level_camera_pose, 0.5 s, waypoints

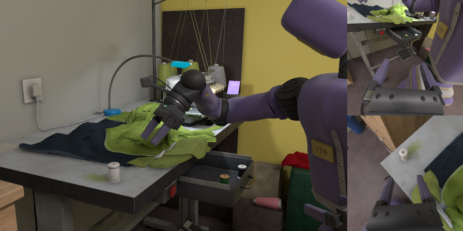R -57 231 793, -60 73 -34, -47 2 88, 50. L 280 293 559, -33 17 93, 94 -5 35, 68. Camera 447, 0 22 98, 100 0 0
R486558448440573466453502588050 L570573390467517593594495535068

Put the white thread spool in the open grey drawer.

R475560438438576483473500596050
